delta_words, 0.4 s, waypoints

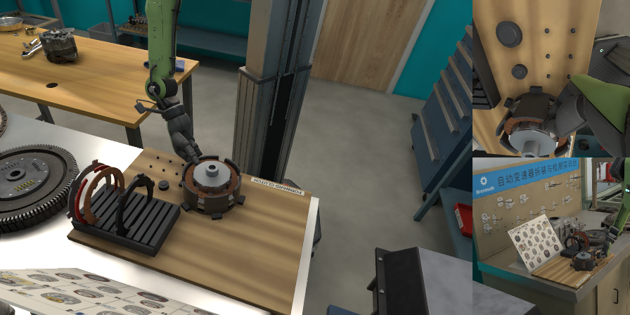R -68 543 582, 61 20 -77, -4 97 22, 0, tips 16 36 124, 18 49 125, 6 46 63, -10 43 56. Base. Camera 617, 5 66 75, 100 -7 0

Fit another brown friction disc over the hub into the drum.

R left 7 up 5 away 8 ccw 1t500496500i499504501m500500500r500500500 B500500500
